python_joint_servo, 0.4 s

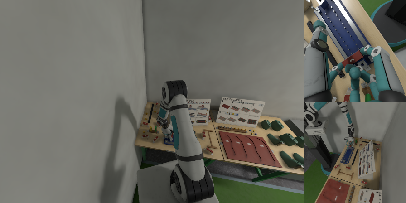R joints 3 50 116 -46 30 -26, 455 -110 886, -15 -35 -92, 36 85 -38, 80, tips 0 -107 138, 34 -12 148, -9 -12 117, 13 -18 91, -32 -13 147. Torso joints 841. Base. Camera 23 168 1792, 70 -16 -69, -23 -97 0
arm.servo_j([0.052, 0.881, 2.020, -0.802, 0.523, -0.462])
arm.gripper.move(0.080)
arm.move_thumb(0.000, -0.107, 0.138)
arm.move_index(0.034, -0.012, 0.148)
arm.move_middle(-0.009, -0.012, 0.117)
arm.move_ring(0.013, -0.018, 0.091)
arm.move_little(-0.032, -0.013, 0.147)
torso.move(0.841)
base.move(0.000, 0.000, 0.000)

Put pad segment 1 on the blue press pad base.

arm.servo_j([0.051, 0.900, 2.004, -0.799, 0.504, -0.445])
arm.gripper.move(0.081)
arm.move_thumb(0.000, -0.107, 0.139)
arm.move_index(0.019, -0.011, 0.143)
arm.move_middle(-0.010, -0.014, 0.113)
arm.move_ring(0.012, -0.017, 0.093)
arm.move_little(-0.018, -0.011, 0.142)
